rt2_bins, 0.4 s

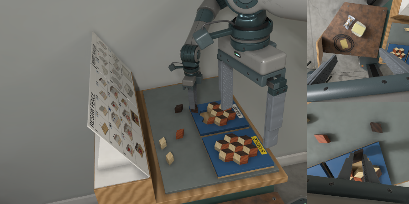R 422 -481 101, 0 0 -100, -70 -71 0, 26. L 646 197 550, 0 0 -100, 0 -100 0, 128. Base. Camera 965 610 955, -26 -79 -56, -91 39 -13

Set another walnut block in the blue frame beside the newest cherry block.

0 105 153 128 129 129 187 227 128 128 128 128 128 128 0 128 128 128
